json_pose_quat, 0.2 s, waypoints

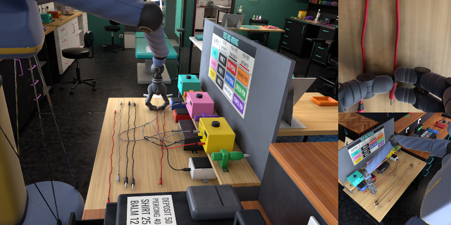R 760 -35 804, 1 0 -100, -96 29 -1, 1, tips 0 -14 158, 15 9 160, -15 11 160. Base. Camera 304 -1469 1501, 32 85 -43, 94 -33 5
{"arm": {"position": [0.760, -0.035, 0.804], "rotation": [0.004, -0.596, 0.803, -0.002], "gripper": 0.001, "thumb": [0.000, -0.014, 0.158], "index": [0.015, 0.009, 0.160], "middle": [-0.015, 0.011, 0.160]}, "base": [0.000, 0.000, 0.000]}

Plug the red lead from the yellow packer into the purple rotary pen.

{"arm": {"position": [0.757, -0.049, 0.852], "rotation": [0.004, -0.550, 0.835, -0.002], "gripper": 0.000, "thumb": [0.000, -0.010, 0.157], "index": [0.015, 0.007, 0.159], "middle": [-0.015, 0.007, 0.159]}}
